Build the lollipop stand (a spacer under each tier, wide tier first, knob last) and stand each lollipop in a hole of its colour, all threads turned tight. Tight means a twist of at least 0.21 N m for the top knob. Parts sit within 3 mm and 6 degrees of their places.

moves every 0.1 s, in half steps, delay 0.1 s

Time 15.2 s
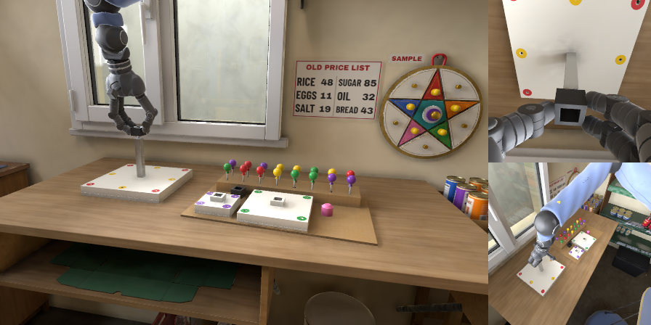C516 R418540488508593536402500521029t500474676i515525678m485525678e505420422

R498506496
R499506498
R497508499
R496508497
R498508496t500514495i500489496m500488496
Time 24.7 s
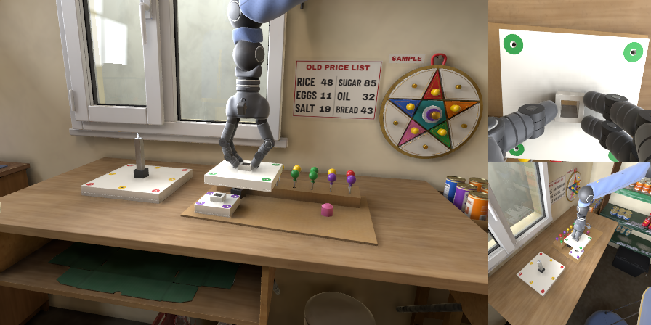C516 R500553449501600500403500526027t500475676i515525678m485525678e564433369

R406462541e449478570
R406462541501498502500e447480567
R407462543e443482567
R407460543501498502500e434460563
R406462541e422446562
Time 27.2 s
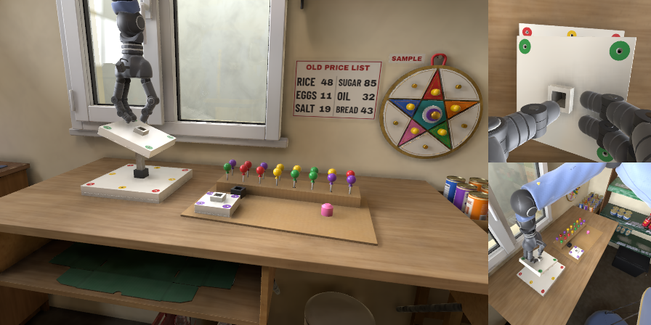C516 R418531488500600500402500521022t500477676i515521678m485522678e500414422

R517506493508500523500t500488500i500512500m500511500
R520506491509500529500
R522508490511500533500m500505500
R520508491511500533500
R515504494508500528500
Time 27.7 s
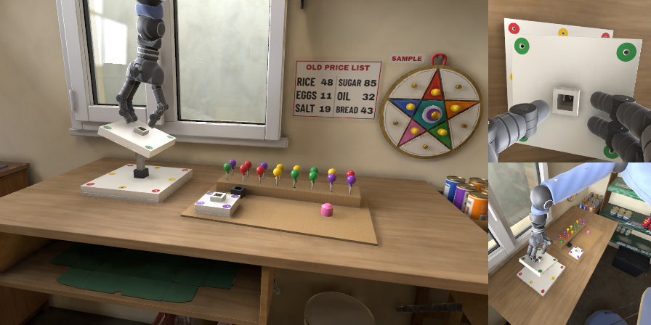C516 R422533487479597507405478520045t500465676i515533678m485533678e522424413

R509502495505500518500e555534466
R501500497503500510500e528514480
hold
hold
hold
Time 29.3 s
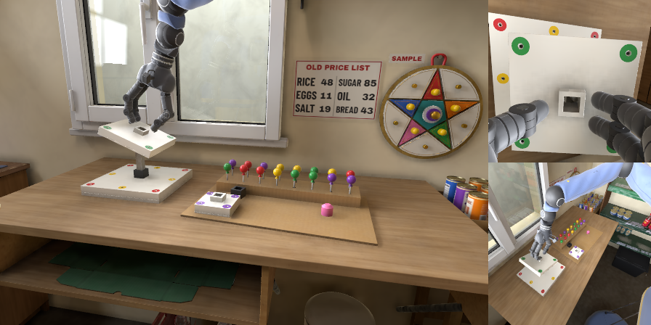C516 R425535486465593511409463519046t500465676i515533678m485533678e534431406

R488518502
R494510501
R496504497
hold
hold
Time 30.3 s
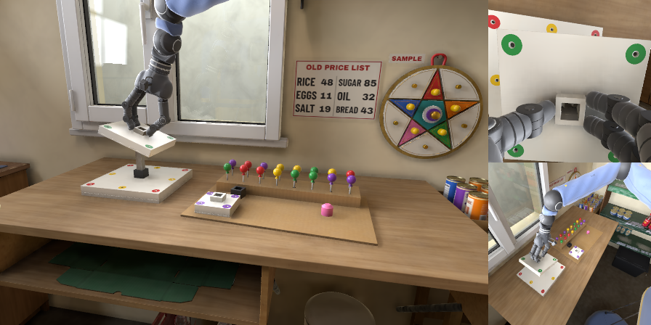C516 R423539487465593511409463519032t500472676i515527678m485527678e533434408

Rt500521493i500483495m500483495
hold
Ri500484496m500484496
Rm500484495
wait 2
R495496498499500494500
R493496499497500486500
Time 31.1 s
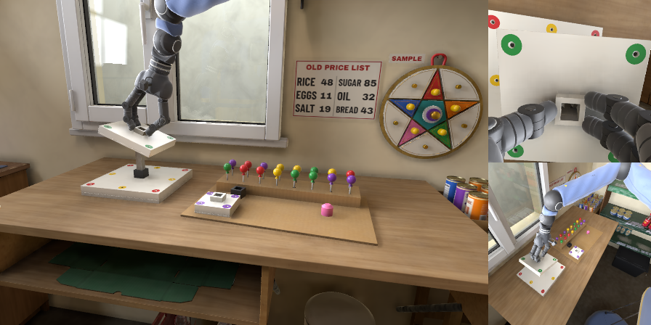C516 R423539487465593511409463519028t500475675i515525678m485525678e533434408

R489494501496500480500
R487494500496502475500
R485494501495502473500
R485492501494500472500
R487492500495500473500
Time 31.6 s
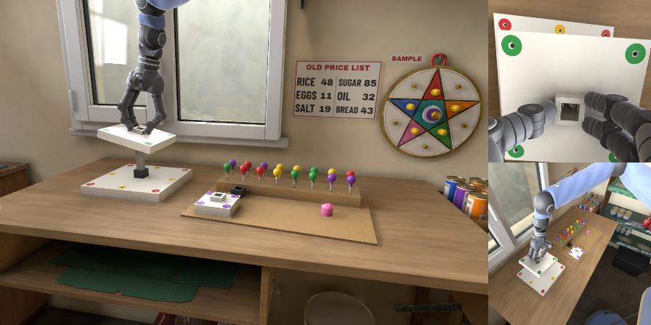C516 R421539487481598508404480521028t500474676i515525678m485525678e519426416

R487494500496500475500e422466532
R491496500497500481500e436474525
R493494499498500488500
hold
hold
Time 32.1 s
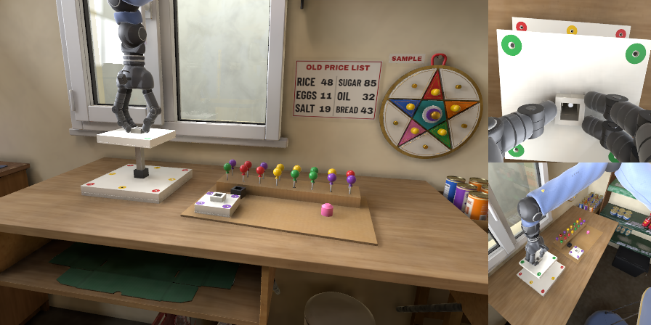C516 R419538488499600504402498521028t500474676i515525678m485525678e502418423

R499496498499500498500
hold
hold
R495506498500500496500
R495520498
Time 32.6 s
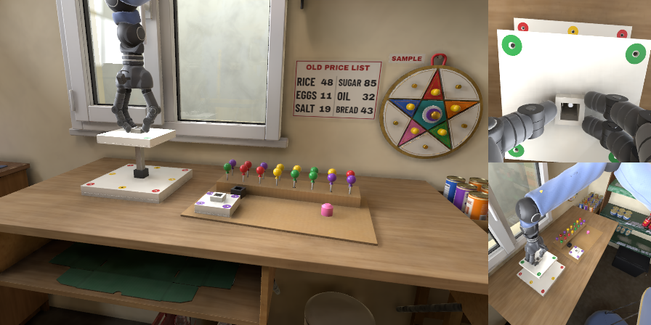C516 R419538488500600503402500521028t500474676i515525678m485525678e501418423

R495536498498500496500
R497544499
R497548499
R498552496
R498554496e496536514
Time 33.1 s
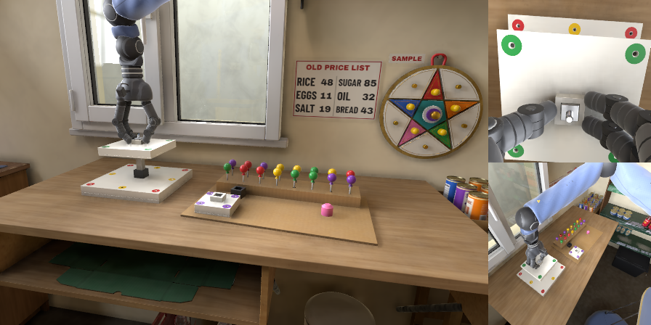C516 R418549488502600502402502521028t500474676i515525678m485525678e498424427

R496552497e495532512
R496538497
R498524496t500514495i500488496m500489496
R498510496t500505499i500496499m500496499
Rt500499500i500501500m500501500
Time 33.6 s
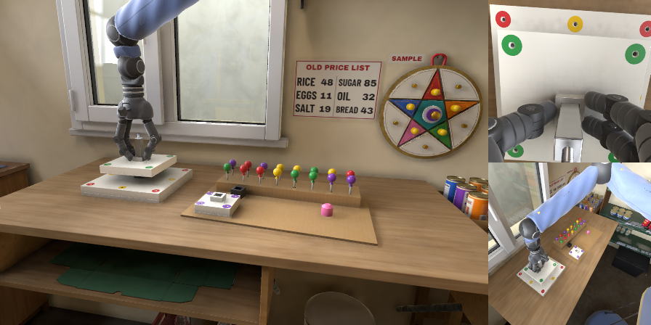C516 R418561488502600502402502521028t500474676i515525678m485525678e498432430

Rt500498500i500502500m500502500
Rt500497500i500503500m500503500
R497496499
Ri500502500m500502500
Rt500499500i500502500m500502500
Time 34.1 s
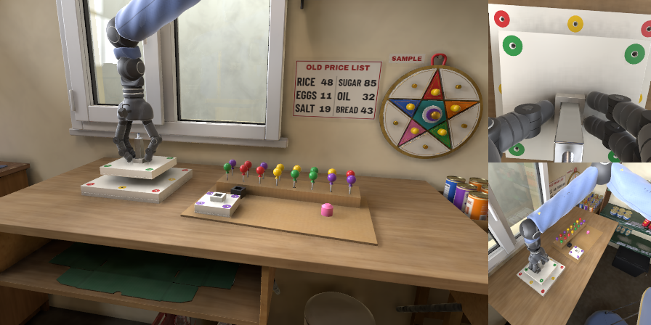C516 R418562488502600502402502521035t500470676i515528678m485528678e498432430

R497494499t500496500i500504500m500504500
R497476499t500495500i500504500m500504500
R498454496500498500500
R499438494500484500500i500502500m500502500
R501434493500470500500e505454484
R505430488500464500500e505446479
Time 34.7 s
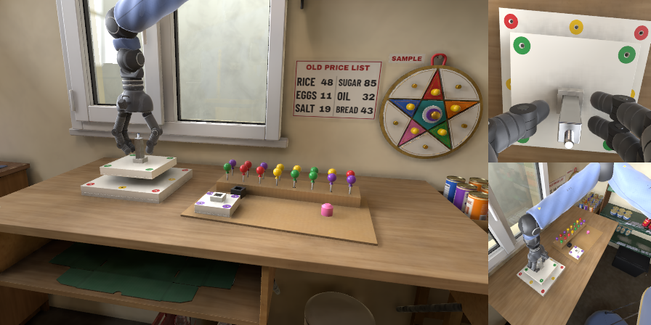C516 R418554487502600502401502516045t500465676i515533678m485533678e499427428

R508432480500464500500
R514438470500462500500
R519442463499462498500
R522450456497462499500
R525458448497462499500
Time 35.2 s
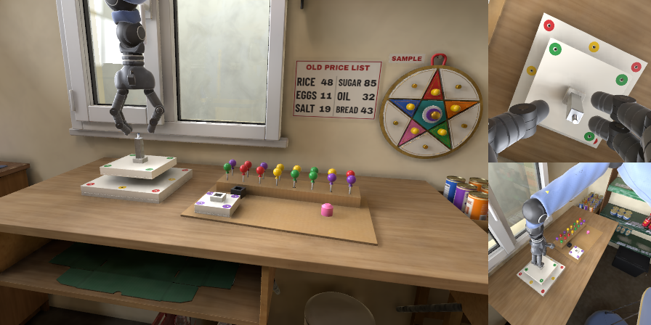C516 R422537482502600504402502482046t500465676i515533678m485533678e504413420

R527468445498462501500e539470463
R530474441500462500500e540472460
R531482438499462498500e541480462
R531488438497462499500e544488463
R532490440497462499500e546490462
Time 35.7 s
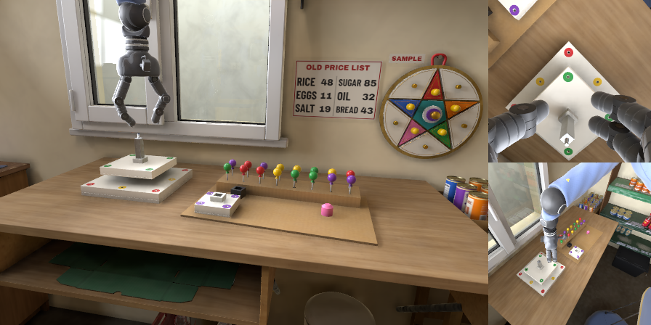C516 R430530467501600504415503448046t500465676i515533678m485533678e514405409

R534490441498462501500e545488458
R541490444500462500500e548490454
R545490449499462498500
R552490457497462499500
R555492464497462499500
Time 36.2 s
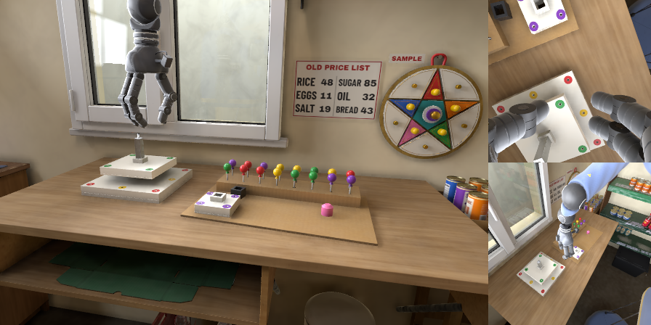C516 R441528452500600503438503421046t500465676i515533678m485533678e527401397

R562490476500464500500
R565490486500464500500e548502450
R566490496499462498500e539500454
R565490506499462498500e533502460
R564492514499462498500e531506465
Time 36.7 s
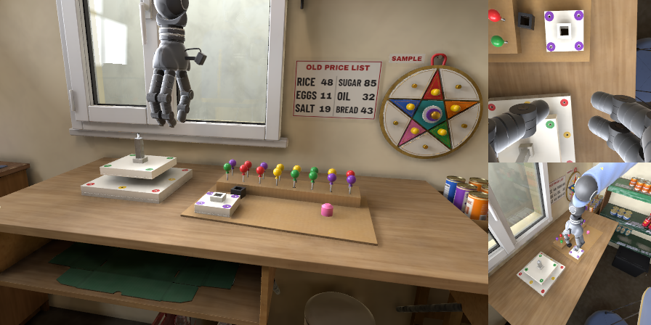C516 R458526447499600503469502405046t500465676i515533678m485533678e540401384

R563490521501462497500e529504469
R562492526502462499500e520508478
R561498529502462499500e516504480
R559506530501462497500e519520490
R555514527501462497500e528544497
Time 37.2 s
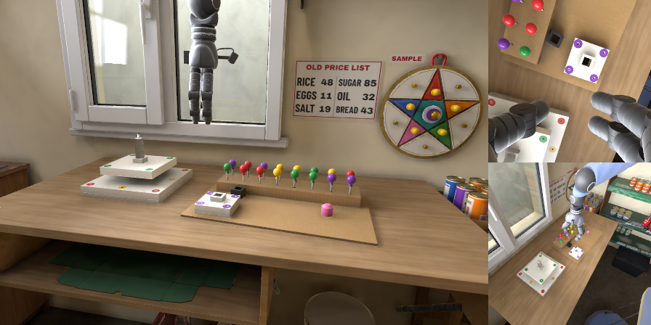C516 R476525453498600502504502400046t500465676i515533678m485533678e546401376

R553528526502462499500e527550499
R549536524502462499500
R540544520502462499500
R531552515502462499500e516546512
R525558514502462499500e521562514
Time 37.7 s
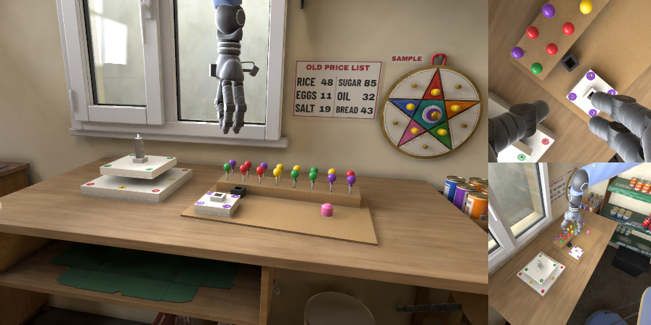C516 R490533460498600501539502408046t500465676i515533678m485533678e551410376

R522562511502462499500e516554512
R517564507502462499500e511550512
R511564503502462499500e516562512
R508564502502462499500e514560513
R505566502502462499500
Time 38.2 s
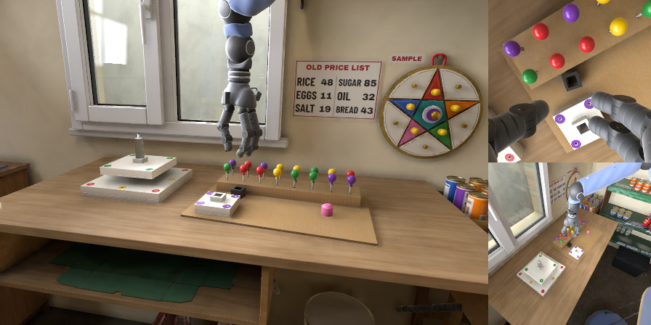C516 R496550463498600501569502428046t500465676i515533678m485533678e555425379

R503566501502464499500e505544513
R500562500502466499500e513558507
R501548497502472499500e510554506
R501534497502480499500e506532503
R497514499503490501500
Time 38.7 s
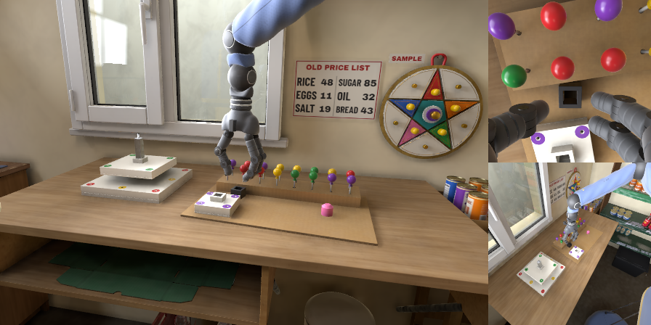C516 R497568463498600501589502454046t500465676i515533678m485533678e556437383

hold
hold
hold
hold
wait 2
R497496499
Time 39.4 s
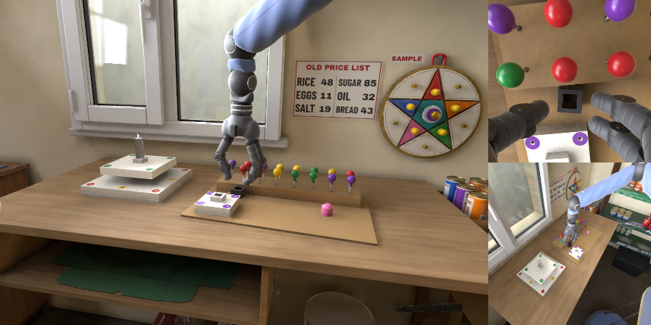C516 R497570464498600502590503457046t500465676i515533678m485533678e557439383

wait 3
R497512499498500496500
R495526498
R495536498498500496500
R499534498499500498500
R499530498
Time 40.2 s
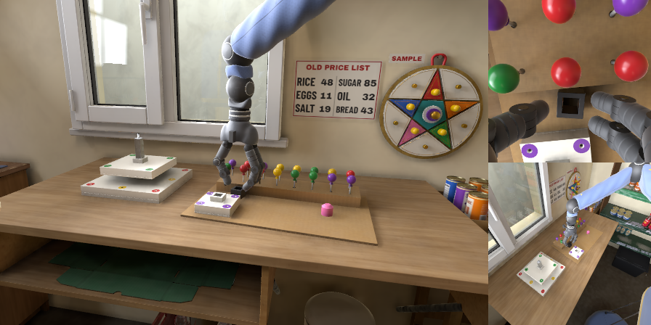C516 R497575464500600500590500457046t500465676i515533678m485533678e555441386

R499520498
R496508497
hold
hold
Rt500503500i500496500m500496500
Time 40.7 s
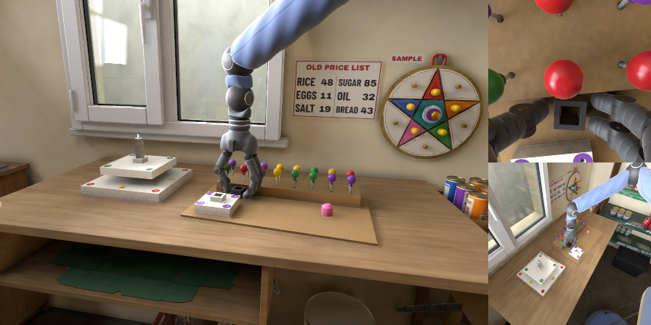C516 R497580464500600500591500458046t500465676i515533678m485533678e554444387

R499498498t500511500i500489500m500489500
Rt500504499i500496499m500497499
Rt500501500i500498500m500498500
Rt500500501i500499500m500499500
Rt500509498i500492499m500493499
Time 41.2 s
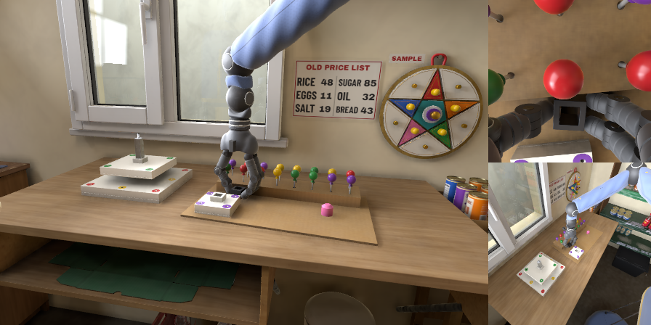C516 R497580464500600500591500458035t500471676i515528678m485528677e555444387

Rt500518495i500486497m500487497
Rt500501500i500499500m500500501
Rt500507498i500494498m500495498
Rt500515495i500488496m500488496
Rt500521492i500484494m500484494
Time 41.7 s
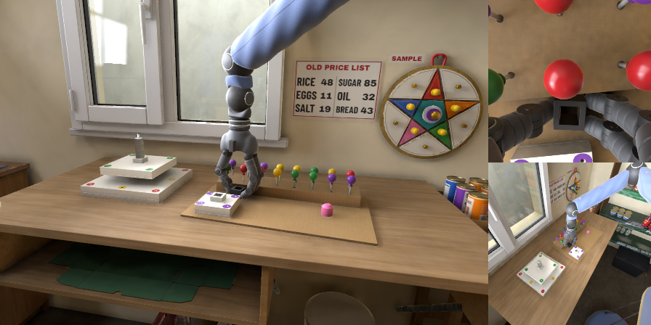C516 R497580464500600500591500458031t500473676i515526678m485526678e555444387

Rm500485495
Ri500484495m500484495
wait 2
R496476500500498500500
R491456500e498478496
R472436506500496500500e488466507
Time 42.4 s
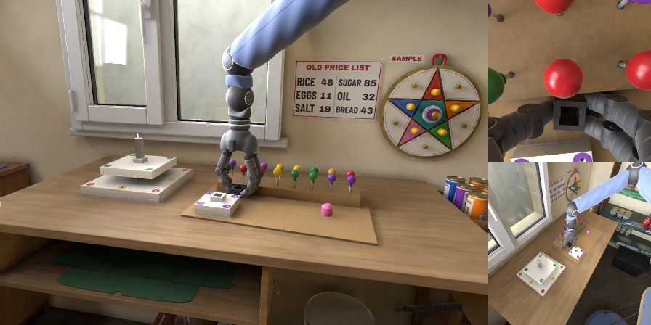C516 R497579464500600500591500458028t500474676i515525677m485525677e555443387

R448428514500494500500e476464519
R428430522500494500500e462466536
R418438525499494498500
R412444526499492498500
R409448526500492500500
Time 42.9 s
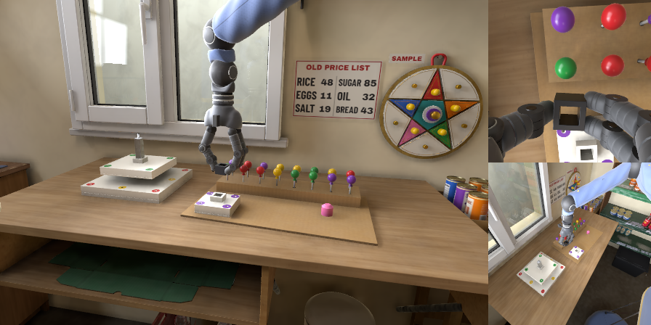C516 R483562468500600500593500462028t500474676i515525678m485525677e547433393

R407452525498494501500
R405454526498494501500e440476550
R406456528500492500500e436476550
R406456528500492500500e439480546
R406456528501494502500e435480544
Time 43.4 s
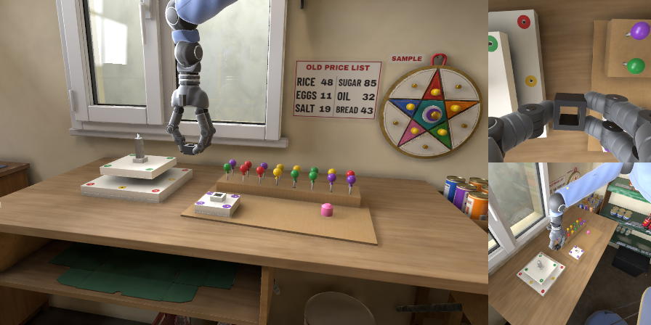C516 R459550476500600500595499469028t500474676i515525678m485525677e532426406

R406456528501494502500
R406458528500492500500
R406460528500492500500
R405464526501492502500
R411470525501494502500
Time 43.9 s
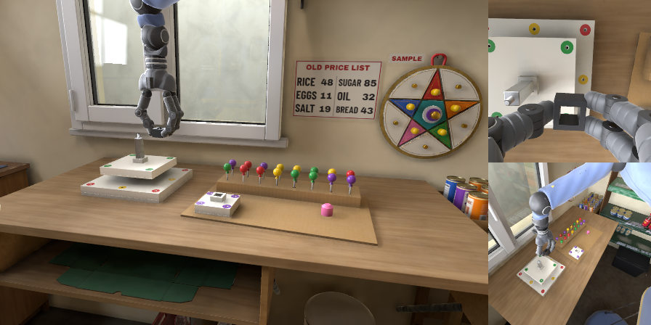C516 R434539484500600500597500475028t500474676i515525678m485525677e513420418

R432486518500496500500e443494528
R456502510
R480504504
hold
hold
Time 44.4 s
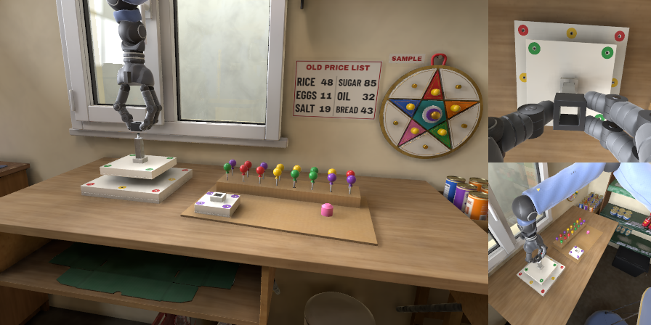C516 R419537488500600499598500478028t500474676i515525678m485525677e500418424

hold
hold
R495500498502498499500
R495502498
R495504498
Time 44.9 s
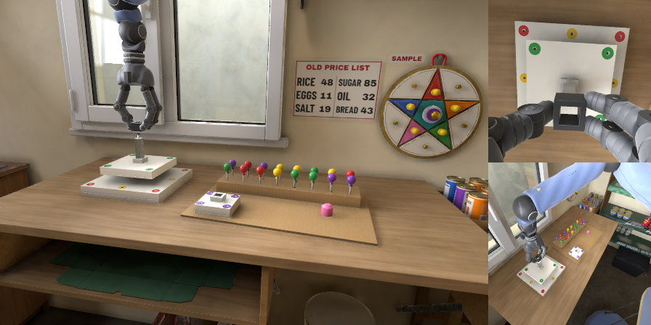C516 R419537488500600500598500479028t500474676i515525678m485525677e500418424

R496504497502500499500
R496506497
R496506497
R496506497
R497506499
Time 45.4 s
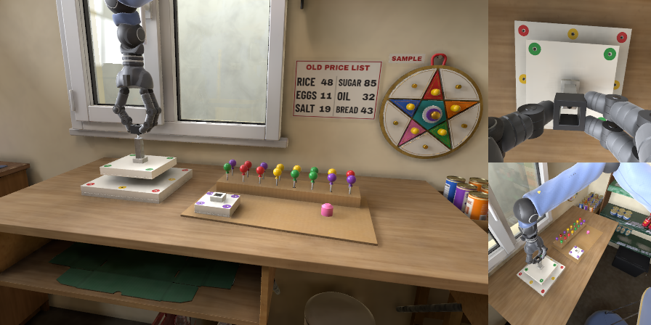C516 R418539488500600501598500479028t500474676i515525678m485525677e500419424

R499508498
R499508498
R497506499
R496506497
R496506497
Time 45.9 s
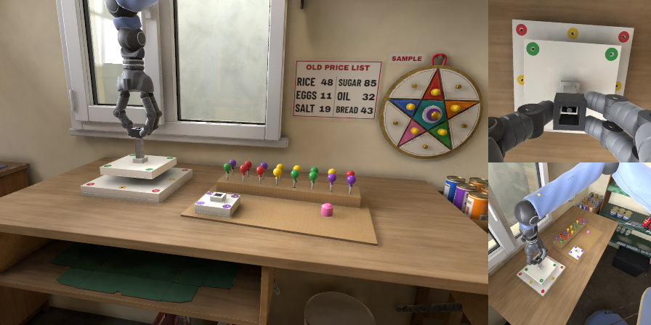C516 R418542488500600501598500479028t500474676i515525678m485525677e500421425

R498506496
R499506498
R499508498
hold
hold
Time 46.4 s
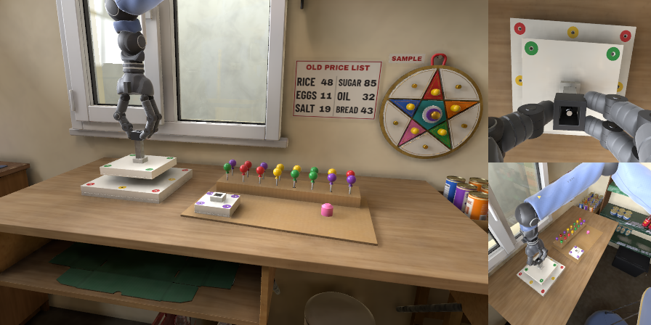C516 R419544488500600501598500479028t500474676i515525678m485525677e500422426

hold
R497518499
R497540499
R497552499
R497550499
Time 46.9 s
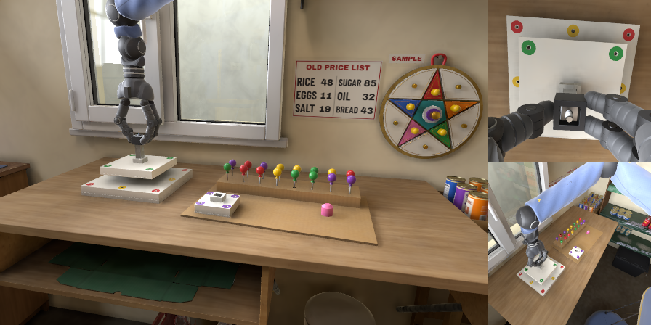C516 R418549488500600501598500479028t500474676i515525678m485525677e500425427

R497540499
R499524498t500515495i500488496m500488497
R499510498t500505499i500496499m500496499
Rt500499500i500501500m500501500
Rt500498500i500502500m500502500
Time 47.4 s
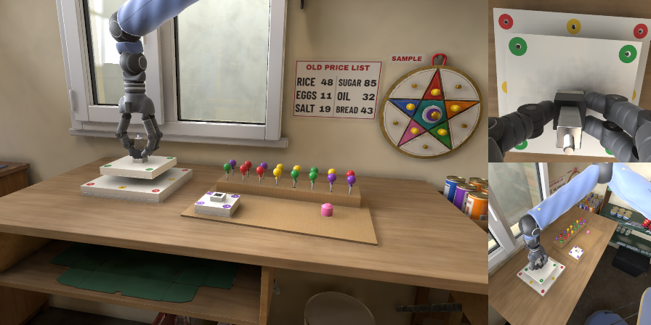C516 R419558488500600501598500479029t500474676i515525678m485525678e499431429

Rt500497500i500503500m500503500
hold
Ri500502500m500502500
Rt500499500i500502500
R496494497t500496500i500504500m500504500
R496474497t500495500i500505500m500505500
R498450496t500496500
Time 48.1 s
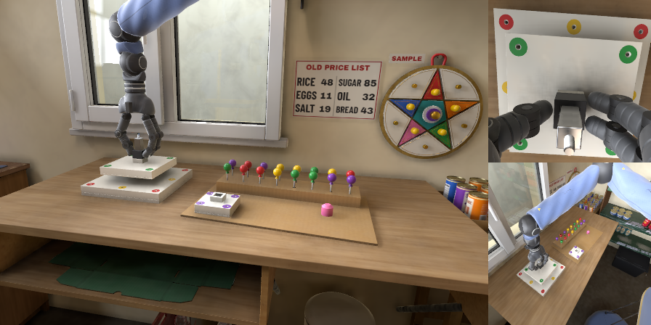C516 R418558488500600501598500479040t500468676i515530678m485530678e500431429

R502422495i500502500e505454484
R508406485e512442476
R525418462498502501500
R544448438
R561488422497502499500
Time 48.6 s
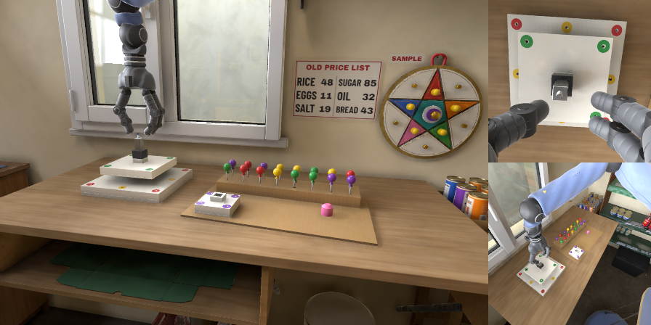C516 R423538483500600501598500478046t500465677i515533678m485533678e504419422

R565518418
R568534419497502499500
R570536422e578520451
R574536426500502500500e578522447
R580534433e580524442
